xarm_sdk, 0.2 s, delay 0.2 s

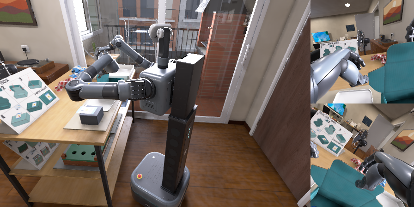R 688 -127 279, 18 20 -96, 85 45 26, 32, tips 17 21 124, 26 70 125, 6 69 125, -15 69 121. L 600 30 210, 55 -26 -79, -73 -60 -32, 30, tips 17 -24 123, 26 -70 125, 6 -70 124, -15 -70 121. Base. Camera -350 801 679, 41 -75 -52, -87 -50 4
right.set_servo_cartesian([688.1, -127.1, 278.9, 165.1, -5.3, 119.4])
right.set_gripper_position(283)
right.move_thumb(17.1, 21.0, 123.8)
right.move_index(25.6, 69.6, 124.9)
right.move_middle(5.6, 69.2, 124.7)
right.move_ring(-14.6, 69.3, 121.4)
left.set_servo_cartesian([600.1, 30.0, 210.1, -158.2, -31.6, -62.3])
left.set_gripper_position(262)
left.move_thumb(17.1, -24.0, 123.5)
left.move_index(25.6, -70.1, 125.0)
left.move_middle(5.6, -70.0, 124.4)
left.move_ring(-14.7, -70.2, 121.1)
base.move(0.0, 0.0, 0.0)

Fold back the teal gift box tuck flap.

right.set_servo_cartesian([687.7, -126.9, 267.8, 165.1, -5.3, 119.4])
right.set_gripper_position(147)
right.move_thumb(17.2, 28.5, 123.8)
right.move_index(24.2, 59.7, 124.9)
right.move_middle(5.6, 61.1, 124.7)
right.move_ring(-13.2, 59.5, 120.5)
left.set_servo_cartesian([600.0, 29.9, 210.1, -158.2, -31.6, -62.3])
left.set_gripper_position(264)
left.move_thumb(17.1, -23.8, 123.5)
left.move_index(25.4, -69.6, 125.2)
left.move_middle(5.6, -70.4, 124.2)
left.move_ring(-15.0, -70.2, 121.1)
base.move(-0.2, 0.0, 0.0)
